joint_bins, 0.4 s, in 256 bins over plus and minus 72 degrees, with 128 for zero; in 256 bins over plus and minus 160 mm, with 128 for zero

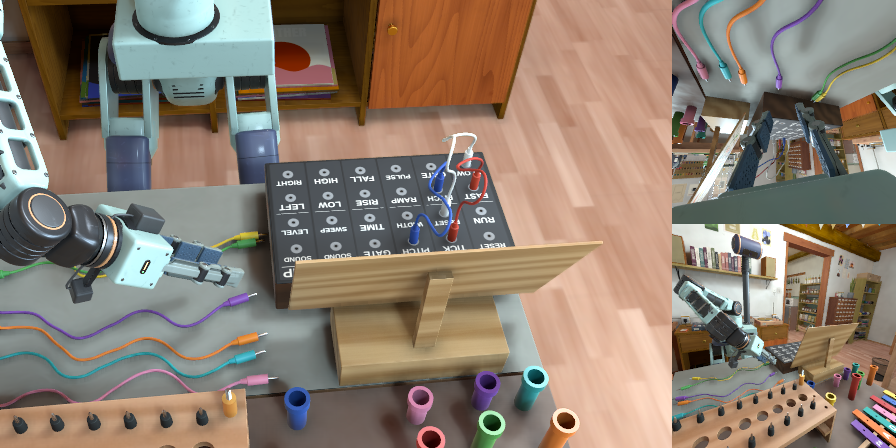R joints 44 70 61 74 -13 78 59, 543 58 91, -28 67 -68, -82 -54 -18, 42. Torso joints 264. Base. Camera 1192 105 933, -64 11 -76, 11 99 5

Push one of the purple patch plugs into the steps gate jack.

129 141 124 120 138 130 143 78 128 128 128 128
